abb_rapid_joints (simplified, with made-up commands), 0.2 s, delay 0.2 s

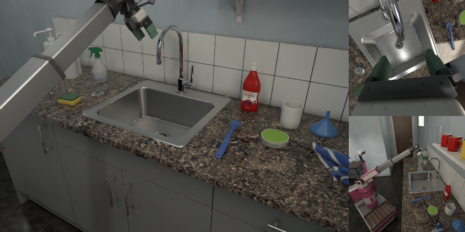R joints -43 117 261 275 -19 -93 5, 736 655 513, 50 3 -86, 47 -85 25, 84. Camera 571 -558 775, 20 86 -47, 97 -23 -1
MoveAbsJ [-42.6,117.2,260.8,274.9,-18.6,-92.7,5.2], v10, fine, tool0;
g_MoveTo 83.7;

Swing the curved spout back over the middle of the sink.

MoveAbsJ [-42.7,117.9,249.2,263.1,-18.7,-93.4,5.1], v300, fine, tool0;
